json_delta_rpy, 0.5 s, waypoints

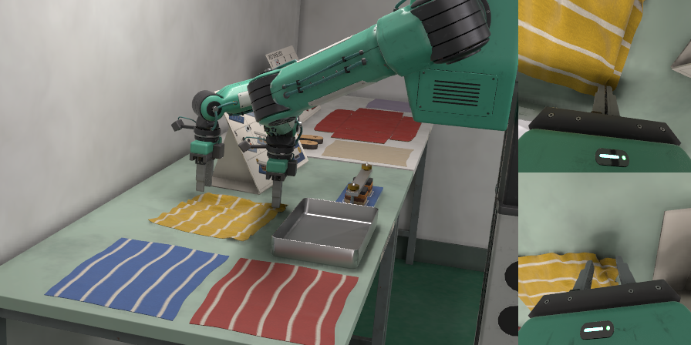R 653 -255 39, 1 1 -100, -5 -100 -1, 43. L 456 -250 18, 0 -1 -100, 8 -100 1, 2. Base. Camera 57 1608 614, 23 -94 -26, -97 -25 6

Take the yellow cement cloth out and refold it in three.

{"right": {"position": {"x": -0.1, "y": -0.2, "z": 0.2}}, "left": {"position": {"x": -0.2, "y": -0.6, "z": -3.3}, "rotation": {"roll": 0.1, "pitch": 0.1, "yaw": 0.0}, "grip": 0.14}, "base": {"forward": 0.1, "left": 0.1, "turn_left": 0.0}}
